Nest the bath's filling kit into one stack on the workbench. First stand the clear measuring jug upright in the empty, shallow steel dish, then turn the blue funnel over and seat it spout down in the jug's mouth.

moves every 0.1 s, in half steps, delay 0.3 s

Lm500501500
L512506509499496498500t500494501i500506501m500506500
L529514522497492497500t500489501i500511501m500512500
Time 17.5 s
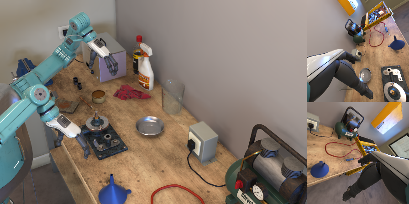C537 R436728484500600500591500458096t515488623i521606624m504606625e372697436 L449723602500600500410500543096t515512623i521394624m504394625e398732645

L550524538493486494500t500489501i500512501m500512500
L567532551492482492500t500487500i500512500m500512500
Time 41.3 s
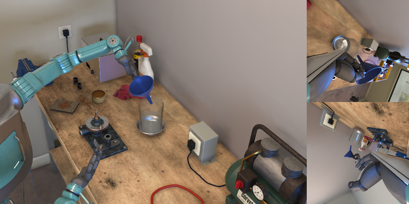C537 R452763510541415535512542590050t515514624i521579625m504579625e373767431 L487740617531491405463407497000t516464624i524452625m503451625e394743646

L505580514493476527500
L499570504494480523500
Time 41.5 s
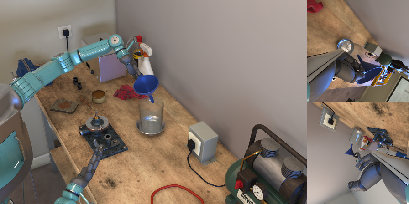C537 R452763510541415535512542590050t515514624i521579625m504579625e373767431 L490745624541492409473404496000t516464625i524452625m503451625e395742646

L498554499495484517500
L499532498497490510500
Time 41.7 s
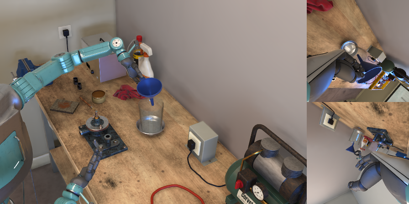C537 R452763510541415535512542590050t515514624i521579625m504579625e373767431 L492752627549494413484401498000t516464625i524452625m503451625e395742646

L499514498499494504500
L500504500499498502500
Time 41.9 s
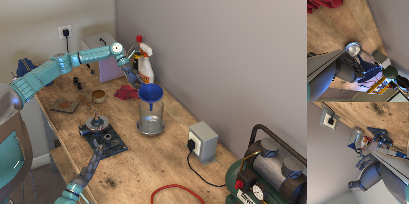C537 R452763510541415535512542590050t515514624i521579625m504579625e373767431 L492759628555496417491400499000t516464625i524452625m503451625e393744647

hold
hold
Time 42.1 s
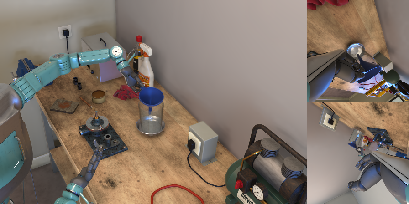C537 R452763510541415535512542590050t515514624i521579625m504579625e373767431 L492764628559498420497400500000t516464625i524452625m503451625e392745647

hold
L498510499493500496500
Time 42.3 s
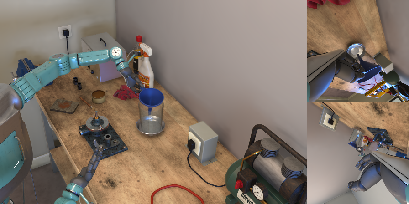C537 R451763510541415535512542590050t515514624i521579625m504579625e373767431 L492765628561498421498400501000t516464625i524452625m503451625e392745647

L499524498485500494500
L498534499480500490500
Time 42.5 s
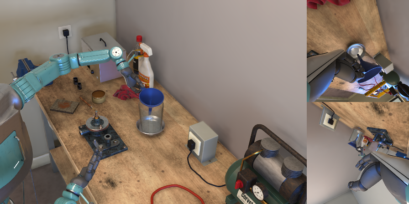C537 R452763510541415535512542590050t515514624i521579625m504579625e373767431 L492765628561499421498400501000t516464625i524452625m503451625e392745647

L498534499478500490500
L496536499480498490500
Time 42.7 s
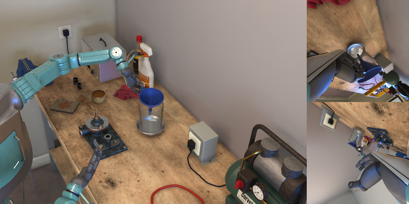C537 R452763510541415535512542590050t515514624i521579625m504579625e373767431 L492765628561498420498400501000t516464625i524452625m503451625e392745647

L498534499483498493500e500530494
L498528499489500495500t503477491i495512494m501507496e504528493
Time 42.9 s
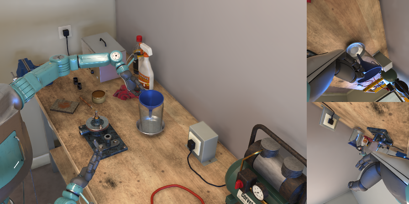C537 R452763510541415535512542590050t515514624i521579625m504579625e373767431 L492768628560491421495400507000t516464625i524453625m503451625e391747647

L500520500e502516494
L500514500e503512497
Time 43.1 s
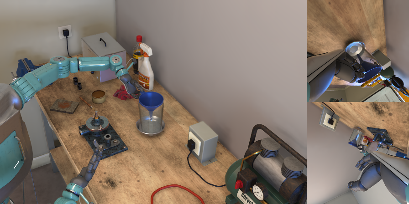C537 R452763510541415535512542590050t515514624i521579625m504579625e373767431 L492772628560481423491402517000t516464625i524453625m503451626e391750646

L500508500e501512496
L500504500
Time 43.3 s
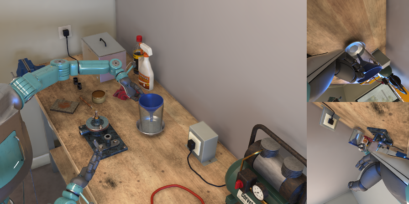C537 R452763510541415535512542590050t515514624i521579625m504579625e373767431 L492775628560476424489403522000t516464625i525453625m503451625e391753646

hold
hold
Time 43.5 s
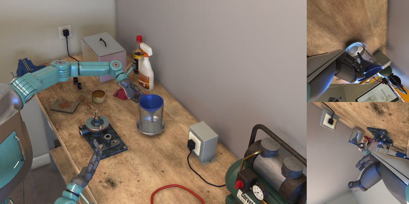C537 R452763510541415535512542590050t515514624i521579625m504579625e373767431 L492777628560476424488403522000t516465625i525454624m503451625e391754645

hold
Lt501488496i495507497m501504498
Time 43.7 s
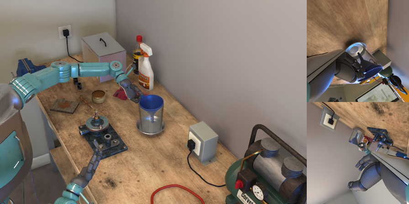C537 R452763510541415534512542590050t515514624i521579625m504579625e373767431 L492777628560476424488403522000t516465625i525454624m503451625e391755645

Lt501500500i500501500m500501500
Lt500501500i501499500m500499500e501508498
Lt500501500i502499500m500498500
Lt500501499i501498500m500497499
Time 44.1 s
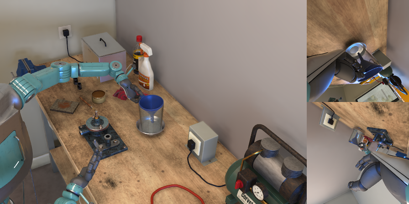C537 R452763510541415535512542590050t515514624i521579625m504579625e373767431 L492777628560476424489403522000t516465625i525453624m504450625e391755645

Lt500501499i501495500m500496500
Lt499505499i501483500m500489500
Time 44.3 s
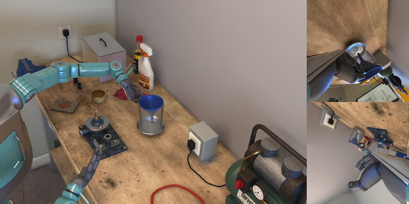C537 R452763510541415534512542590050t515514624i521579625m504579625e373767431 L492777628560476424488403521001t517467625i525453625m504450626e391755645

Lt499512499i498475498m500486500
Lt499515500i496473500m500486500
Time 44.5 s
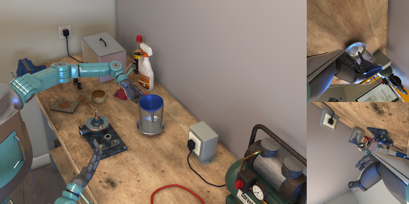C537 R452763510541415535512542590050t515514624i521579625m504579625e373767431 L492777628560476424488403522002t516468625i525454624m504449625e391756645

Lt499517500i496475499m500484500
Lt500511500i496479499m500485500
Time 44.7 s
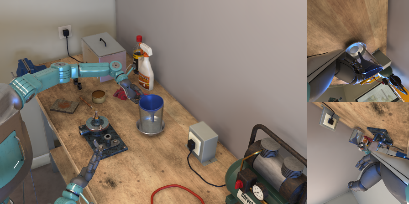C537 R452763510541415534512542590050t515514624i521579625m504579625e373767431 L492777628560476424488403522007t516470624i525450624m504445625e391756645

Lt500504500i495484499
Lt500499500
